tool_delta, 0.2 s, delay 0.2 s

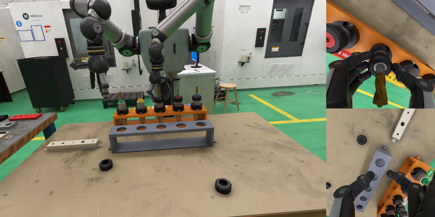R -242 182 664, 1 100 0, -51 1 86, 23, tips 0 -21 145, 23 103 129, 0 20 147, -23 103 129. L -36 282 879, -1 100 1, -86 0 -51, 44, tips 0 31 145, 23 -25 146, 0 -31 147, -23 -25 146. Base. Camera 450, -2 36 93, 100 5 0

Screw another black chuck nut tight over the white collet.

R500500500t500500500i500500500m500500500r500500500 L499500499500501606485t500495499i500499500m500507499r500499500 B500500500
